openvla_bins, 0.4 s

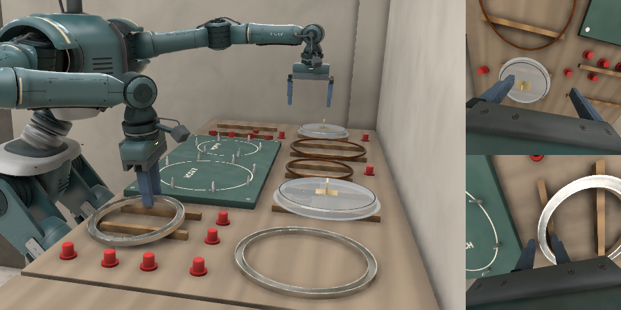R -158 78 954, 8 93 36, -21 36 -91, 32. L 241 -168 1547, -2 96 28, -98 -8 20, 110. Base. Camera 372, 3 -96 -27

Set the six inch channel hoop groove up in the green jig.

128 128 128 128 128 128 1 128 128 128 128 128 128 255 128 128 128
